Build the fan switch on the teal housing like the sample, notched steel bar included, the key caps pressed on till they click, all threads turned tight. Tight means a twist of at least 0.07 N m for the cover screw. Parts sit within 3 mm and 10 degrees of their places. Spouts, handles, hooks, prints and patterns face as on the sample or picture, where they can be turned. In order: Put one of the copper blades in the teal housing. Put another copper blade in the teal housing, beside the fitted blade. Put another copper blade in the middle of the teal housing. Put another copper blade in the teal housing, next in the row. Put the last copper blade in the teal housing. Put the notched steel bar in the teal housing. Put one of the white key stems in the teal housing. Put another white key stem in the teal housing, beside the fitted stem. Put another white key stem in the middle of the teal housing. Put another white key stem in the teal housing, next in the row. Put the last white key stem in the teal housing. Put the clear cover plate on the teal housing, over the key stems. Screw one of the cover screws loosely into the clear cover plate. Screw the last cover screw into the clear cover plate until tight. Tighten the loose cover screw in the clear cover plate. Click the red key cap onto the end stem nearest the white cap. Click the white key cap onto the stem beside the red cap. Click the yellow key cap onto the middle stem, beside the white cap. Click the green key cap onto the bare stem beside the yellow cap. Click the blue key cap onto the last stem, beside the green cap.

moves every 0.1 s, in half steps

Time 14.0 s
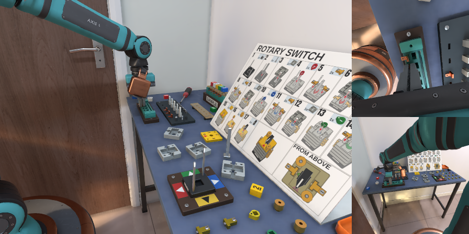C524 R463575459500600500596499530003

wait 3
R497502497
R497498497
R497496497
R497496497500500500511
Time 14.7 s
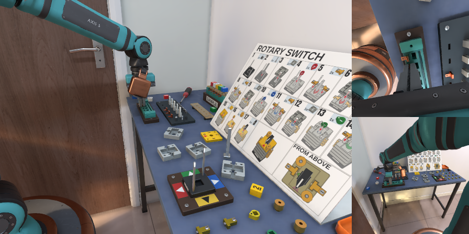C524 R463575459500600500595500530007

hold
R499496499
hold
R499494499
R499480499
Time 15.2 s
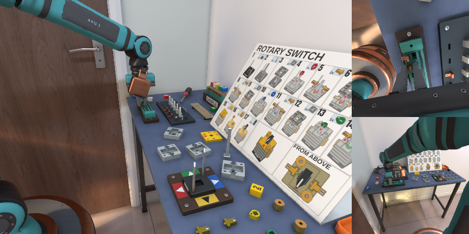C524 R463575459500600500595500530014

R504466496
R537466491
R577478485
R609492478
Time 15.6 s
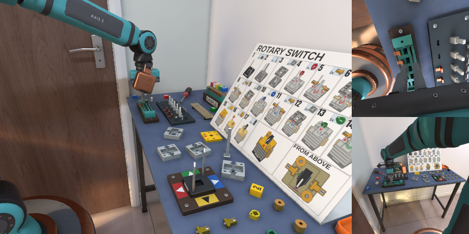C524 R470570458500600500595500530014

R623498476
R608502477
R582504481
R549502489
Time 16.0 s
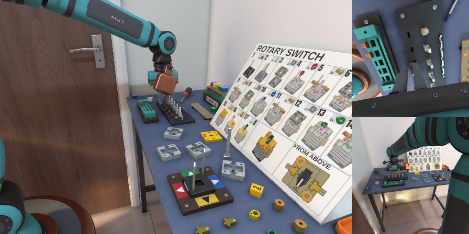C524 R487571455500600500595500530014

R522502494499500499500
hold
hold
hold
R500512497
